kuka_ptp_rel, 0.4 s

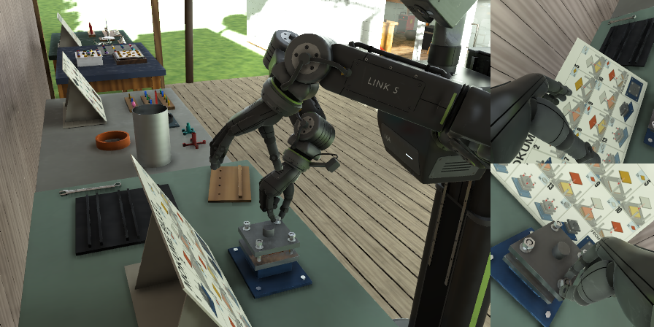R joints 108 4 -112 108 61 -63 96, 448 111 102, 0 0 -100, 94 35 0, 3, tips 12 28 105, 14 49 106, 6 37 63, -8 35 56, -18 34 51. L joints 131 61 -110 99 101 -68 18, 539 272 312, 0 0 -100, -94 34 0, 81, tips 13 10 103, 18 -89 104, 3 -90 105, -11 -90 102, -24 -88 86. Torso joints 687. Base. Camera 641 927 619, -13 -90 -42, -99 15 0

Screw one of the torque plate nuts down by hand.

R: GRIP(9.6)
R: SET_thumb({thumb_x -1.3, thumb_y -11.6, thumb_z 2.2})
R: SET_index({index_x -1.3, index_y 11.5, index_z 2.0})
